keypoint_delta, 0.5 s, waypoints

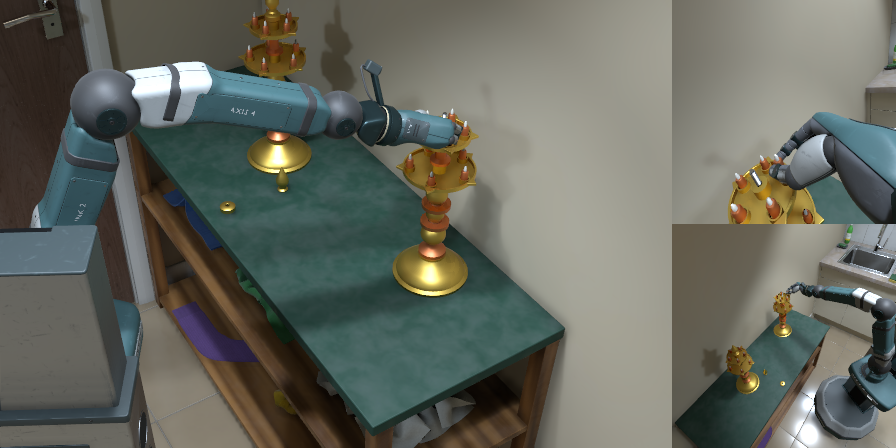R 194 878 1291, 42 53 74, 87 0 -49, 0, tips 16 36 124, 17 57 125, 7 45 63. Base. Camera 1253, 0 65 76, 100 0 0

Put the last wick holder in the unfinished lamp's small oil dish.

R502507497505499498497499503t502514495i502486495m500500500 B500500500
